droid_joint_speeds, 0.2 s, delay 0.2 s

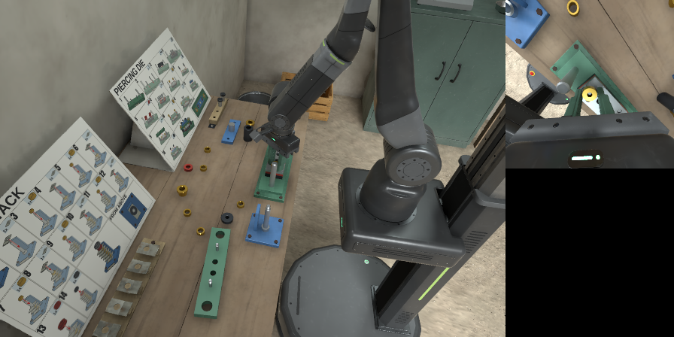R joints 4 33 119 -1 28 128, 373 -87 69, 0 0 -100, 76 -65 0, 28. Torso joints 465. Base. Camera 381 665 775, 6 -71 -70, -99 -14 6

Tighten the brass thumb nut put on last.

[0.00, 0.00, 0.00, 0.00, 0.00, 0.00, 0.62, 0.000, 0.000, 0.000, 0.00]
